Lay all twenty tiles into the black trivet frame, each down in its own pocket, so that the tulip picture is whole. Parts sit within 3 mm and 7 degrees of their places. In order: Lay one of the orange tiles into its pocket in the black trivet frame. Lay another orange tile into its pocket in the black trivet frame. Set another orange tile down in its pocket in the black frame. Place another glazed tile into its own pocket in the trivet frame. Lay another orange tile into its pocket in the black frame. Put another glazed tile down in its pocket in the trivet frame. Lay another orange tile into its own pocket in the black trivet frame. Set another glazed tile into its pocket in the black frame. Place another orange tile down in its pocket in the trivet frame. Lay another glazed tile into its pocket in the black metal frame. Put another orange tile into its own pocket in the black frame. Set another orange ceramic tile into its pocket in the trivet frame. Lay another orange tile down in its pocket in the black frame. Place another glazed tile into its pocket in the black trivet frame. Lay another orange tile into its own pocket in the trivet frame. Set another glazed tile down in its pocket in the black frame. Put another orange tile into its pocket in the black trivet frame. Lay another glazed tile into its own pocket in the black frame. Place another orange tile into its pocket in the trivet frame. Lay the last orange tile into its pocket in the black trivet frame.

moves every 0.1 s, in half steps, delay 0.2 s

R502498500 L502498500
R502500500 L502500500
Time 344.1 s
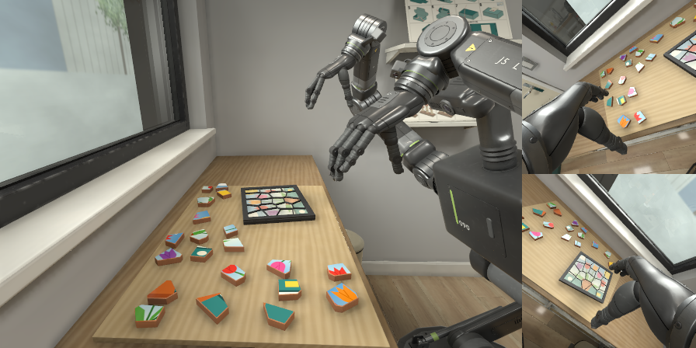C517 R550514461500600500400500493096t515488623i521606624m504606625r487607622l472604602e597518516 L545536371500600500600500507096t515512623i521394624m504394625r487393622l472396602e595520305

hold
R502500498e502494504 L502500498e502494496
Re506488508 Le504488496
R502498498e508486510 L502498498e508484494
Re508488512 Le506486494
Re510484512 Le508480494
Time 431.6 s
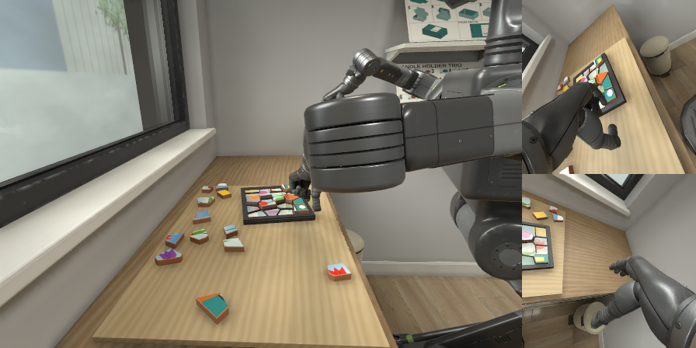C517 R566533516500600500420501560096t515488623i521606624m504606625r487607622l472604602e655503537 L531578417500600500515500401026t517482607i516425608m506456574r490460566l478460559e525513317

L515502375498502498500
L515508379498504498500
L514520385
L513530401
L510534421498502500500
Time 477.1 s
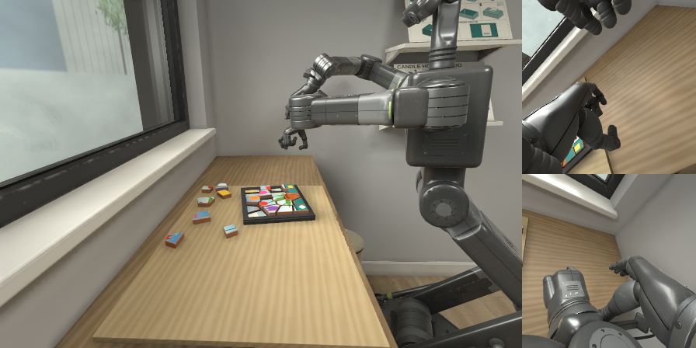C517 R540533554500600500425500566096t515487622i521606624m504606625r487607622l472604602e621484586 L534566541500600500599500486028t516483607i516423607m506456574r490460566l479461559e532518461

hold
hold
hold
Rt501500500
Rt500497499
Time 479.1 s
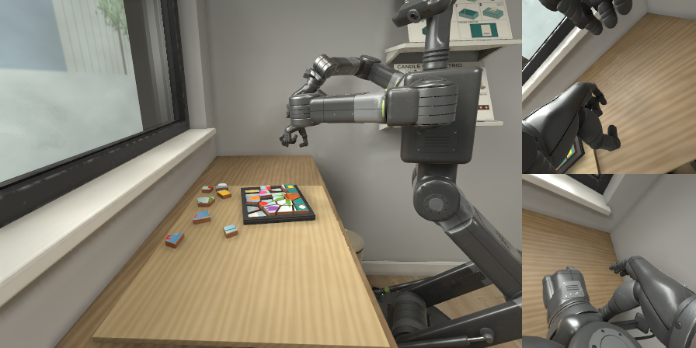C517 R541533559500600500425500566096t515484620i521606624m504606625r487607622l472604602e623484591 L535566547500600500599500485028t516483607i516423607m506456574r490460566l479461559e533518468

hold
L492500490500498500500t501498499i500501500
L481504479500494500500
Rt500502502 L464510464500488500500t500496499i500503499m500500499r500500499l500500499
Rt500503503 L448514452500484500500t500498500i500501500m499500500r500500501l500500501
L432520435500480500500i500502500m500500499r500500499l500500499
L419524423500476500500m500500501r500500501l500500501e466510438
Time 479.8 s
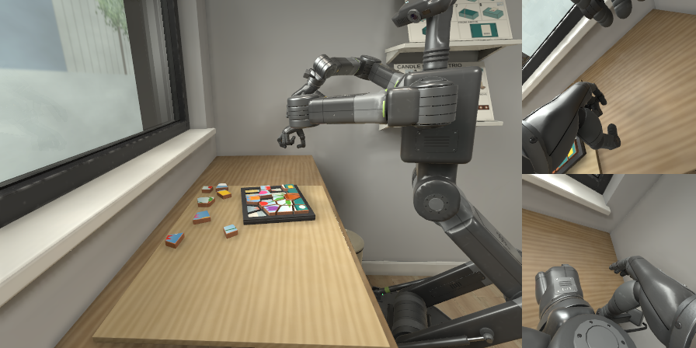C517 R541533559500600500425500566096t515486622i521606624m504606625r487607622l472604602e623484591 L529567542500600500600500491024t516480606i516425607m506456574r490460565l479461559e530520463

L414524418500474500500e469510436
L413522420500474500500t500497499i500503499m500500498r500500498l501500499e473510435
L414524418500472500500t500501500i500500501m500501500r501500500l501500500e477512436
L414526418500472500500t501500500i500500501m500500501r500500501e481510439
L412524417500472500500t500501501r500500501l500500501
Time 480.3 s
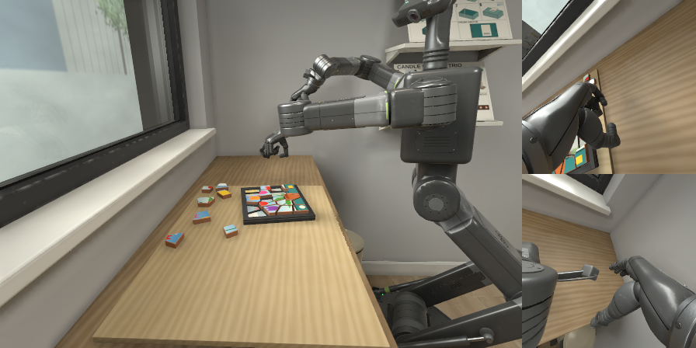C517 R541533559500600500425500566096t515488623i521606624m504606625r487607622l472604602e623484591 L508574524501600500599499512021t516478606i517428607m506456573r490460565l479461559e522523446

L411518419500474502500
L412510417500474502500
L412504417500474500500e491496454
L410504417500472500500e494494459
L415510420500474500500e496500468
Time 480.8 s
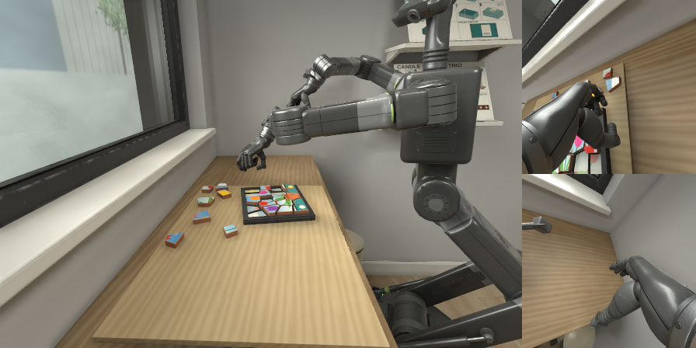C517 R541533559500600500425500566096t515488623i521606624m504606625r487607622l472604602e623484591 L485579503500600500593500536022t516479607i517427608m506456575r490460566l479461560e519524432

L429522430500476502500e498510477
L444528446500482502500e499512487
L463530466500488502500
L482526481
L494516492500498500500
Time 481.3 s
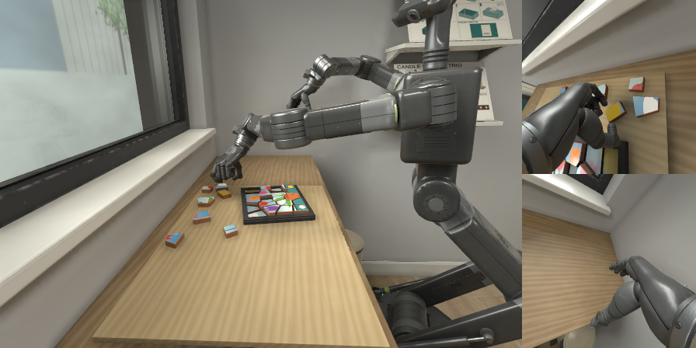C517 R541533559500600500425500566096t515488623i521606624m504606625r487607622l472604602e623484591 L466584486500600500584500554022t516479607i517427608m506456575r490460566l479461560e518526427

hold
L502498500
hold
hold
hold
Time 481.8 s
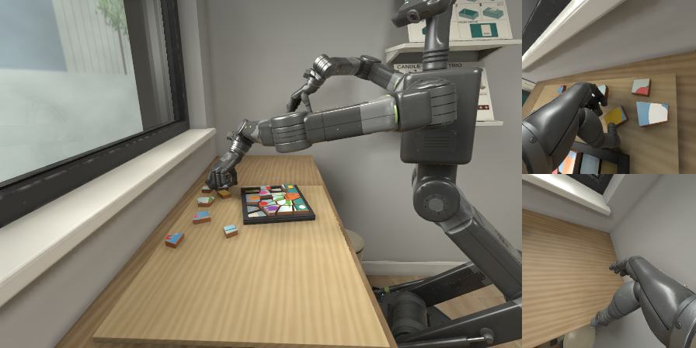C517 R541533559500600500425500566096t515488623i521606624m504606625r487607622l472604602e623484591 L465587485500600500584500555022t516479607i517427608m506456575r490460566l479461560e518527427

hold
L502498500
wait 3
L502508499
L502518499
L500522498
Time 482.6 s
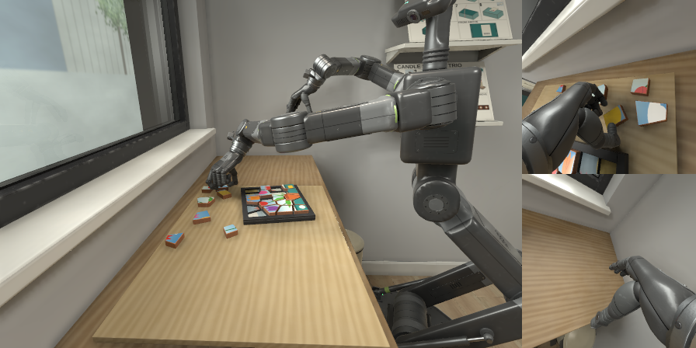C517 R541533559500600500425500566096t515488623i521606624m504606625r487607622l472604602e623484591 L465588485500600500584500555022t516479607i517427608m506456575r490460566l479461560e518528427

L500516498501500502500
L500510498
hold
hold
hold
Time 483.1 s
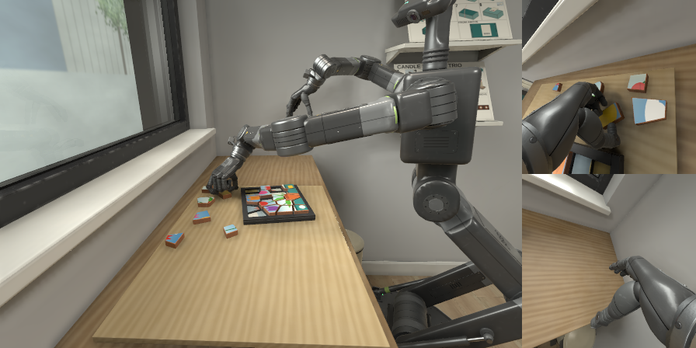C517 R541533559500600500425500566096t515488623i521606624m504606625r487607622l472604602e623484591 L465592485500600501584500555022t516479607i517427608m506456575r490460566l479461560e519530427

Lt501495500i501505500
hold
Li501505500
Lt499502500i500505500
Lt500501499i500502499m500500499
L502498499t500498498i500503498m500500497r500500498l500500498
Lt501495498i501503498r500500497l501500497
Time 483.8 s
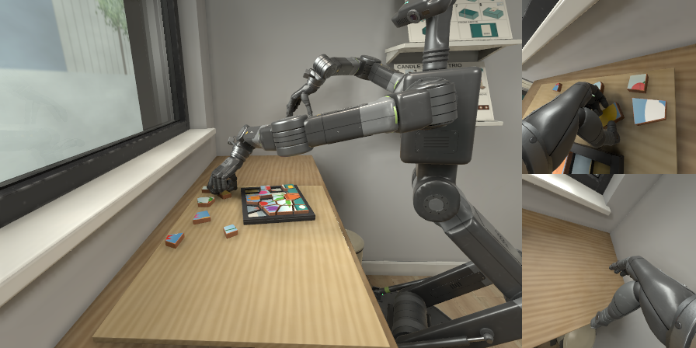C517 R541533559500600500425500566096t515488623i521606624m504606625r487607622l472604602e623484591 L465592485500600501584500555017t517477607i517433608m506456575r490460566l479461560e519530427

Lt501494499i501505499m500500497r500500497
L500490498t500495499i501506498m500500497r500500497l501499497
L500478498m500500497r500500497
L502456499500502500500m500500497r500500497l500500498
L506432500500510500500m500500497r500500497l500500498
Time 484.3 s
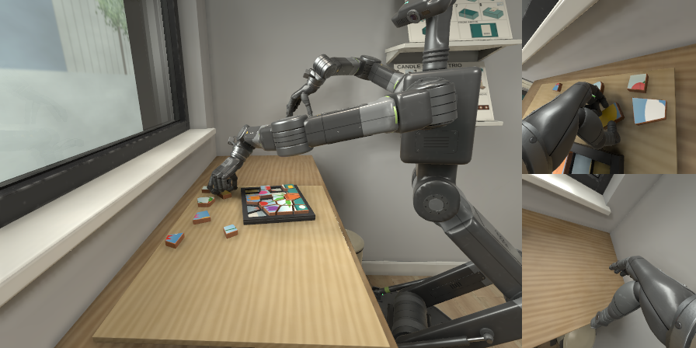C517 R541533559500600500425500566096t515488623i521606624m504606625r487607622l472604602e623484591 L465591485500600500584500555017t518476607i517432608m506456570r490460562l479460556e519529427

L515424500500528500500e491456463
L525436498500554500500m500500497r500499497l500499498
L533460500500574500500
L537480501500582500500m500500497l500499498
L537494501500580498500
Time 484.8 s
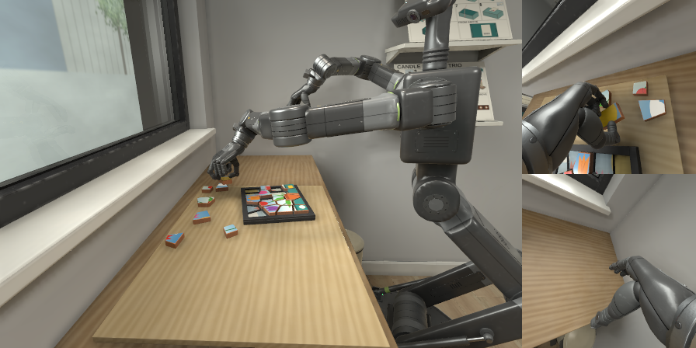C517 R541533559500600500425500566096t515488623i521606624m504606625r487607622l472604602e623484591 L468576485500600500595500531017t517476607i517432608m506456566r490459558l479460553e517521415

L537498501500580498500m500499498r499499499l500499499e512496431
L535498501500582500500e512492437
L537498501500582500500e513492443
L537500501500582500500r500498499e512496452
L536498503500582500500e512496460
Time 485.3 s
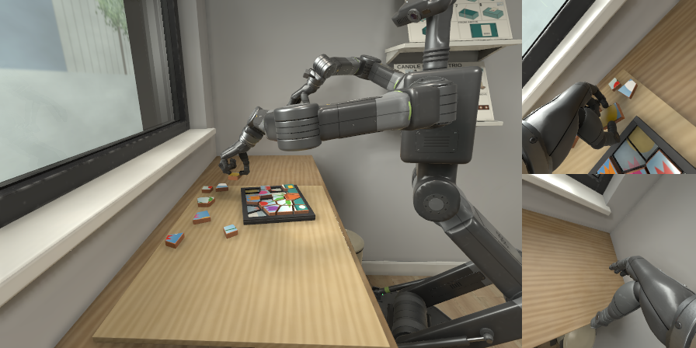C517 R541533559500600500425500566096t515488623i521606624m504606625r487607622l472604602e623484592 L477575486500600500592500460017t517476607i517432608m506455563r490458557l478458551e520520398

L534500503500580500500e509498471
L536506503500582498500
L533516500500576498500
L529526501502566500500
L523532500502552500500
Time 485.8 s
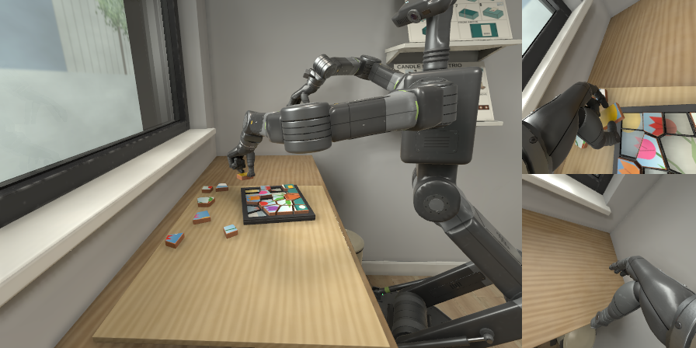C517 R541533559500600500425500566096t515488623i521606624m504606625r487607622l472604602e623484591 L486576487501600500543499410017t517476607i517432608m506455563r490457556l478458551e522520391

L518528501500538500500
L512520501500524500500
hold
hold
hold
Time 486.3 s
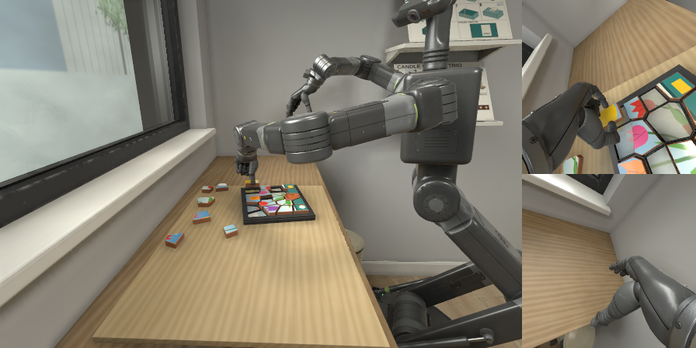C517 R541533559500600500425500566096t515488623i521606624m504606625r487607622l472604602e623484591 L490583487501600500509500400017t517476607i517432608m506455563r490457556l478458551e522525393

L502504499500500502500
L500510500500502502500
L500518500
L500520500
L502518499
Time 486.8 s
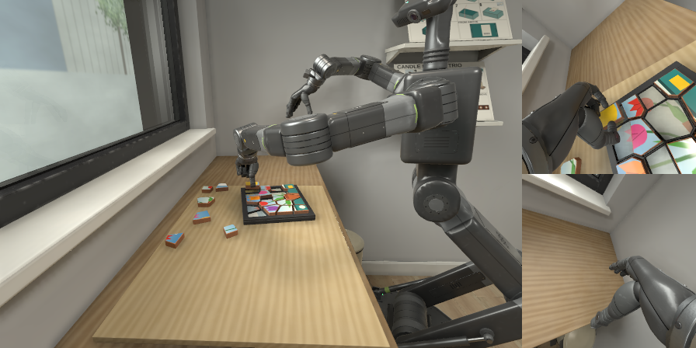C517 R541533559500600500425500566096t515488623i521606624m504606625r487607622l472604602e623484591 L490586487500600500508500400017t517476607i517432608m506455563r490457556l478458551e522526393

L502512499
hold
hold
hold
Lt499498499i500503499
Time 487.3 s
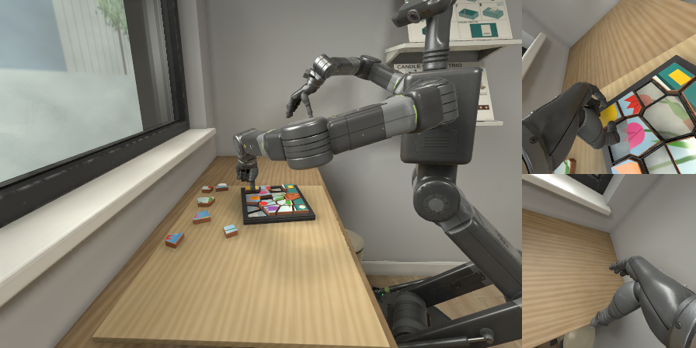C517 R541533559500600500425500566096t515488623i521606624m504606625r487607622l472604602e623484591 L490589487500600500508500400017t517476607i517432608m506455563r490457556l478458551e522528393

L502496500t499500500i500501500
L502494500t500501500i500499500
L502492500t500502500i500498500
L502484500t500503500i500497500
L498476501t499506500i499493500m500501504r500501502l500501501e497486503
L476468514498502500500t499507500i499491499m500502507r500502506l500500503e490482524
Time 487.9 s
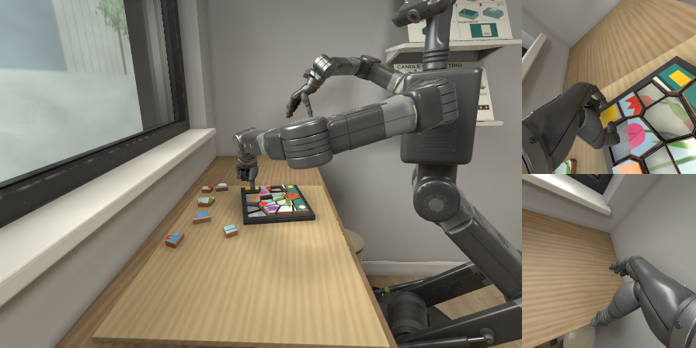C517 R541533559500600500425500566096t515488623i521606624m504606625r487607622l472604602e623484591 L490587487500600500508500400020t517478607i517430608m506455563r490457556l478458551e522527393

L449466530m500502508r500501504l500501503
L421476550500502500500m500500506r500502506l501503504
L404490560500502500500m500499504r500501505l501502505
L409508557500504500500m500499503
L424516548m500500502
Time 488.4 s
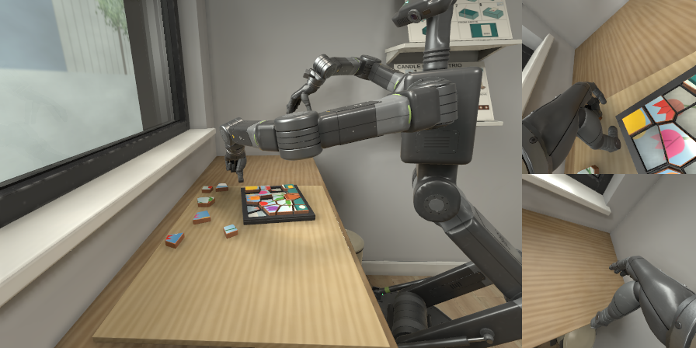C517 R541533559500600501425500566096t515488623i521606624m504606625r487607622l472604602e623484591 L475582496500600499506499400031t516485607i516422607m506457572r490460563l479461556e518526409

L444520533r500500501l500500502
L463518522
L481510510
hold
L500498498500500502500
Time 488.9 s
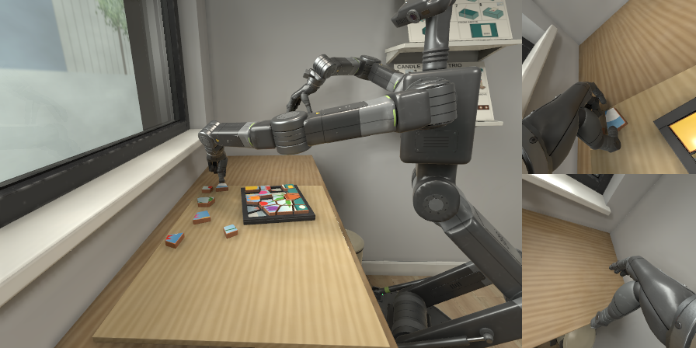C517 R541533559500600500425500566096t515488623i521606624m504606625r487607622l472604602e623484591 L462586504501600500505500400031t516485607i516421607m506457574r490460566l478461560e519528432

hold
L502500499t499502502i499498503
L501512496
L501526496502502500500
L501528496
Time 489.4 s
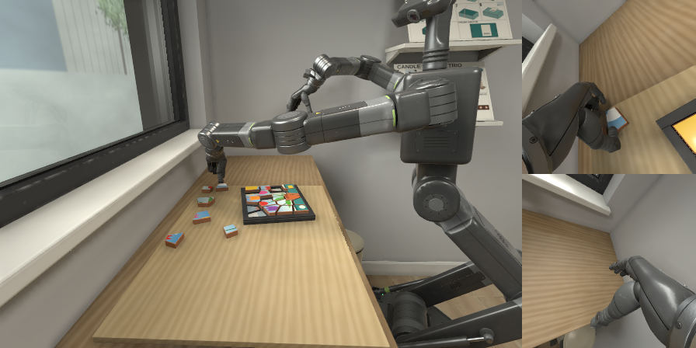C517 R541533559500600500425500566096t515488623i521606624m504606625r487607622l472604602e623484591 L462587504500600499505499400033t515486609i515420610m506457574r490460566l478461560e519529432

L502520499
hold
L502502499
hold
hold
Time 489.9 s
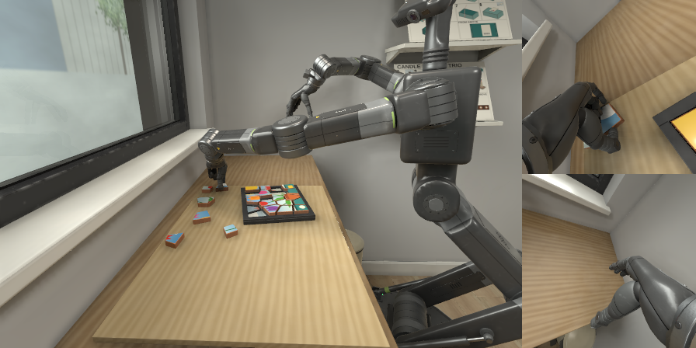C517 R541533559500600500425500566096t515488623i521606624m504606625r487607622l472604602e623484591 L462592504500600500504500400034t515487609i515419610m506457574r490460566l478461560e520531433

Lt501497497i501503497
Lt501495497i501505497
Lt501495498i501505498
Lt501495500i501504500
Lt500497500i500501500
Lt500497499i500503499m500500499l501500499
Lt500495498i500505498m500500497r500500497l501500497
hold
L502496499m500500497r500500497l501500497
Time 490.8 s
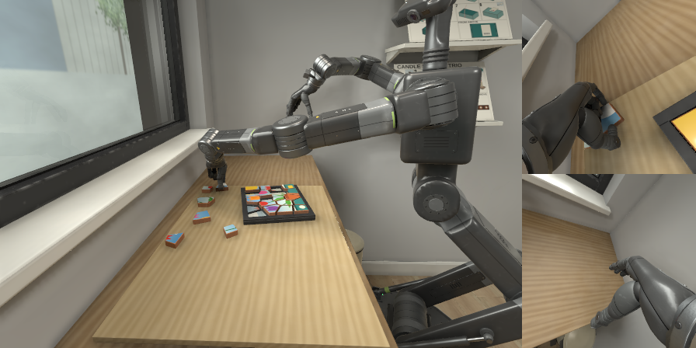C517 R541533559500600500425500566096t515488623i521606624m504606625r487607622l472604602e623484591 L461592504500600500504500400027t516482607i516423608m506456573r490460565l479461559e520531434

L502486499m500500497r500500497l501500497
L503470497500498502500m500500497
L506446491500494502500m500500497r500500497l500500498e488468460
L511428480500486500500m500500497r500500497l500500498
L518434461500472500500
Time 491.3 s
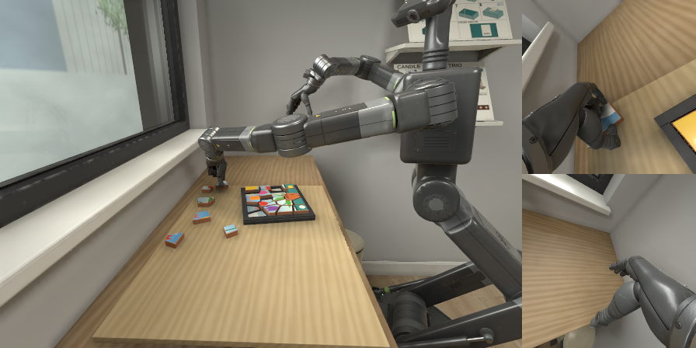C517 R541533559500600500425500566096t515488623i521606624m504606625r487607622l472604602e623484591 L462587504499600500506500400027t516482607i516423608m506456568r490460560l479461555e519529429

L529456445500458500500i501506498m500500497r500499498l500499498
L535472435500450500500
L541480428502444499500
L548490419502436499500m500499498r499499499l500499499
L551498414502430499500e530492400
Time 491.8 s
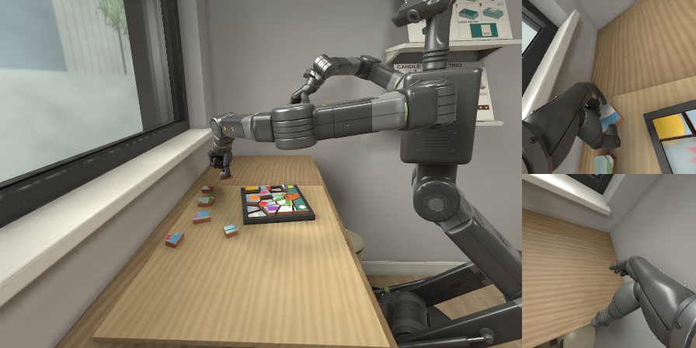C517 R541533559500600500425500566096t515488623i521606624m504606625r487607622l472604602e623484591 L468576490498600499541500409027t516481607i516423608m506456564r490459558l479460552e519519402

L552498410500424498500
L554498404500422498500r500499499l500499499
L554496402500420500500
L555500400500418500500
L553504400500418498500
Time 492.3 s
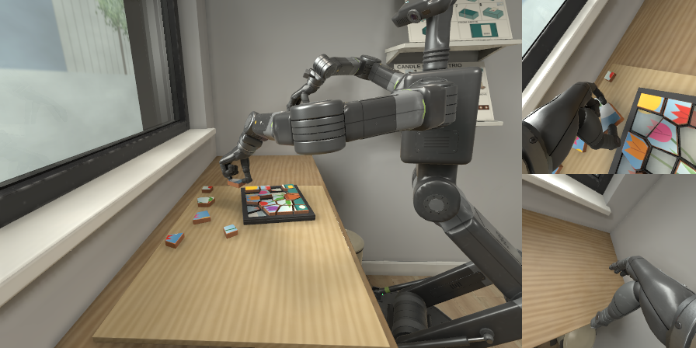C517 R541533559500600500425500566096t515488623i521606624m504606625r487607622l472604602e623484592 L481576465499600500588501453027t516481607i516423608m506455563r490458556l478459551e527518379

L551516406500422498500
L544524416498432500500
L535530437498448500500
L524528455499462498500e506504493
L515520473499476498500
